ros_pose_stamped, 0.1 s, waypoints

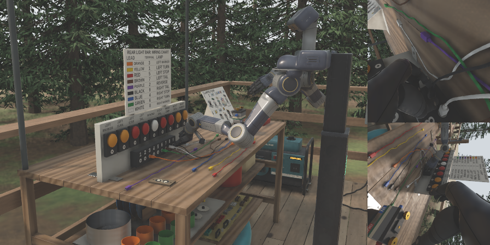R 399 -439 289, 71 0 -71, 0 100 0, 96, tips 15 -12 123, 21 106 124, 4 106 125, -13 107 122, -28 104 102. L 672 120 46, 79 16 -60, 0 97 26, 10, tips 16 -29 124, 16 -65 125, 7 -44 68, -10 -41 58, -22 -39 53. Base. Camera -225 1772 556, 45 -87 -20, -89 -46 0
right_pose: {position: {x: 0.3994, y: -0.4393, z: 0.2891}, orientation: {x: 0.000, y: 0.923, z: 0.001, w: 0.384}}
right_gripper: {position: 0.0960}
right_thumb: {thumb_x: 0.0150, thumb_y: -0.0121, thumb_z: 0.1231}
right_index: {index_x: 0.0211, index_y: 0.1057, index_z: 0.1242}
right_middle: {middle_x: 0.0040, middle_y: 0.1063, middle_z: 0.1253}
right_ring: {ring_x: -0.0125, ring_y: 0.1067, ring_z: 0.1216}
right_little: {little_x: -0.0281, little_y: 0.1044, little_z: 0.1022}
left_pose: {position: {x: 0.6723, y: 0.1202, z: 0.0458}, orientation: {x: 0.057, y: 0.891, z: 0.118, w: 0.434}}
left_gripper: {position: 0.0103}
left_thumb: {thumb_x: 0.0157, thumb_y: -0.0289, thumb_z: 0.1236}
left_index: {index_x: 0.0161, index_y: -0.0646, index_z: 0.1251}
left_middle: {middle_x: 0.0066, middle_y: -0.0437, middle_z: 0.0677}
left_ring: {ring_x: -0.0100, ring_y: -0.0407, ring_z: 0.0583}
left_little: {little_x: -0.0219, little_y: -0.0393, little_z: 0.0530}
base: {forward: 0.0000, left: 0.0000, turn_left: 0.000}

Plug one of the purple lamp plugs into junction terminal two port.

right_pose: {position: {x: 0.4001, y: -0.4387, z: 0.2888}, orientation: {x: -0.004, y: 0.924, z: -0.002, w: 0.383}}
right_thumb: {thumb_x: 0.0149, thumb_y: -0.0120, thumb_z: 0.1231}
right_index: {index_x: 0.0211, index_y: 0.1056, index_z: 0.1242}
right_ring: {ring_x: -0.0126, ring_y: 0.1067, ring_z: 0.1216}
left_pose: {position: {x: 0.6667, y: 0.1193, z: 0.0491}, orientation: {x: 0.056, y: 0.890, z: 0.118, w: 0.436}}
left_gripper: {position: 0.0118}
left_thumb: {thumb_x: 0.0152, thumb_y: -0.0281, thumb_z: 0.1236}
left_index: {index_x: 0.0148, index_y: -0.0662, index_z: 0.1258}
left_middle: {middle_x: 0.0066, middle_y: -0.0437, middle_z: 0.0727}
left_ring: {ring_x: -0.0100, ring_y: -0.0407, ring_z: 0.0653}
left_little: {little_x: -0.0210, little_y: -0.0393, little_z: 0.0590}
base: {forward: -0.0004, left: 0.0001, turn_left: 0.000}
